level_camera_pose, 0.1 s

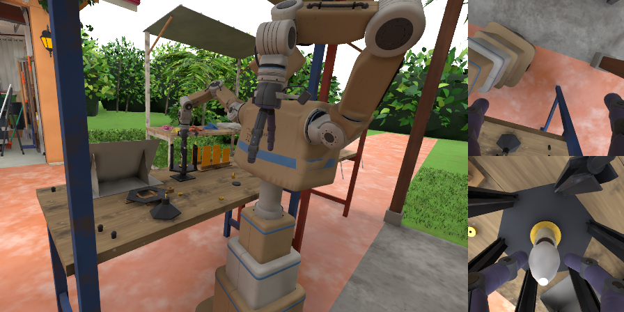R -290 342 1372, 0 100 1, 4 1 -100, 40, tips 0 -29 146, 0 28 147. L 76 105 502, 0 100 0, -40 0 -92, 126, tips 0 75 146, 0 -74 147. Base. Camera 515, 2 24 97, 100 -9 0
R428586593500600501504501400040t500500500i500500500 L519526375500600500460500408126t500500500i500500500 B500500500

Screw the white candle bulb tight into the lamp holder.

R428585593500600500552501415040t500501500
